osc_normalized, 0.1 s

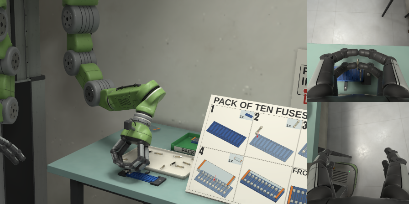R 321 -320 56, 53 20 -82, 15 -98 -13, 126, tips 18 -74 147, 18 74 147, -18 74 147, -18 -74 147. L 542 -32 34, 10 -55 -83, -98 -19 0, 0, tips 18 8 130, 18 -6 130, -18 -9 130, -18 8 131. Base. Camera 1387 -953 590, -61 75 -26, 77 64 4

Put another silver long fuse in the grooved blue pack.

[0.000, 0.000, 0.000, 0.000, 0.000, 0.000, -1.00, 0.000, 0.000, 0.000, 0.000, 0.000, 0.000, 0.000, 0.000, 0.000, 0.000, 0.000, 0.000, -0.010, 0.050, -0.015, -0.006, 0.001, -0.008, 1.00, 0.000, 0.000, 0.000, 0.000, 0.000, 0.000, 0.000, 0.000, 0.000, 0.000, 0.000, 0.000, 0.000, 0.000, 0.000]
